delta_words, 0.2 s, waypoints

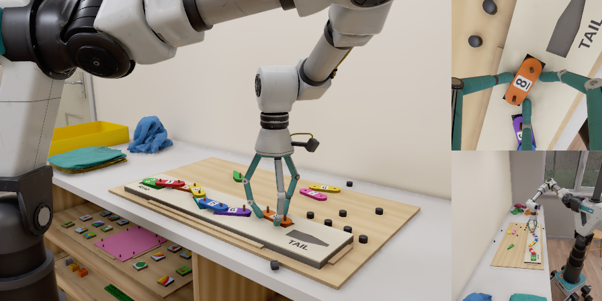R 98 372 804, 0 100 0, -80 0 -60, 46, tips 0 -30 199, 25 14 199, -25 15 199. Base. Camera 409, -1 26 96, 100 2 0

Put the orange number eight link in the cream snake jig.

R right 2 up 15 away 5 open 28t500483500i515509500m484509500 B500500500
